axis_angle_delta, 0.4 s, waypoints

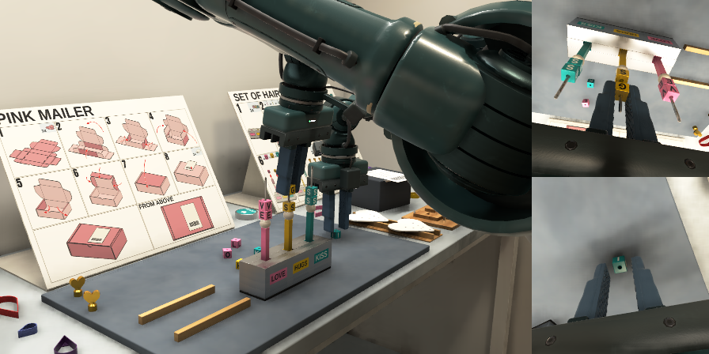R 479 -212 40, 0 0 -100, -29 -96 0, 25. L 424 9 164, 17 0 -99, 2 100 0, 13. Base. Camera -101 686 370, 63 -75 -22, -76 -65 1

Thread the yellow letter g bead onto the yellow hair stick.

right position: -0.1 0.1 -1.4; rotation: -0.49 -0.83 0.27 0.1
left position: -0.1 0.1 -1.4; rotation: -0.42 -0.89 0.15 0.1; gripper: 0.8
base: 0.0 0.0 0.0
